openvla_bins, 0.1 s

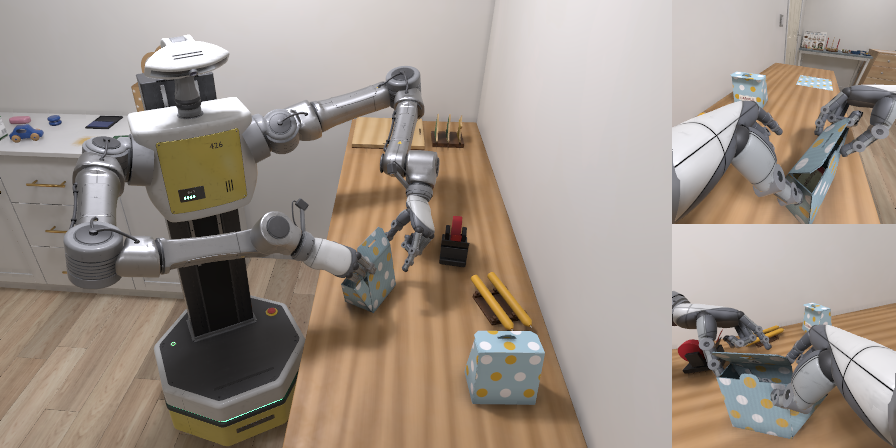R 57 100 1135, 48 34 80, 78 24 -57, 21, tips 15 26 134, 17 79 135, 7 49 68, -11 47 60. L 140 71 1175, -54 81 22, -43 -49 76, 61, tips 10 2 134, 16 -104 135, 7 -47 80, -11 -43 71. Base. Camera 1643, -1 -83 -55

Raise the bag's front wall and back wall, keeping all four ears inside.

128 128 128 128 128 128 16 128 128 128 128 128 128 128 128 128 128 128 128 129 126 129 128 128 128 150 128 128 128 128 128 128 128 128 128 128 128 128 128 128 128
